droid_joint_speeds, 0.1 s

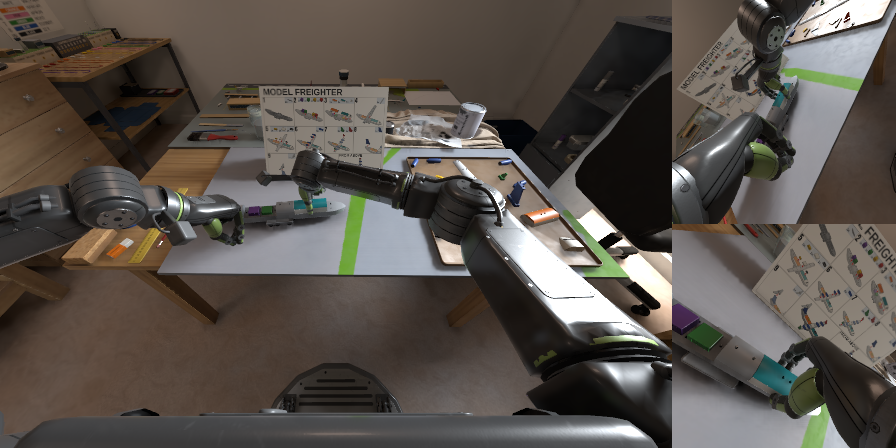R joints 80 2 -88 69 46 -72 67, 584 80 63, 0 -1 -100, 99 11 0, 40, tips 15 18 124, 24 73 125, 7 73 125, -10 43 56, -22 42 51. L joints 95 77 -94 132 76 -56 28, 394 222 142, 0 -1 -100, -84 54 -1, 0, tips 15 -41 124, 24 -49 125, 6 -50 125, -10 -41 61, -21 -40 55. Torso joints 278. Base. Head 0 49. Camera 97 2 536, 65 0 -76, 0 -100 0

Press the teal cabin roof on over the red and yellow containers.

[-0.03, -0.02, -0.01, -0.03, -0.03, 0.03, 0.00, 0.74, 0.000, 0.000, 0.000, 0.000, 0.000, 0.000, 0.000, 0.000, 0.000, 0.000, 0.000, 0.000, 0.000, 0.000, 0.000, 0.00, 0.00, 0.00, 0.00, 0.00, 0.00, -0.01, 1.00, 0.000, 0.000, 0.000, 0.000, 0.000, 0.000, 0.000, 0.000, 0.000, 0.000, 0.000, 0.000, 0.000, 0.000, 0.000, 0.000, 0.000, 0.000, 0.00, 0.00, 0.00]
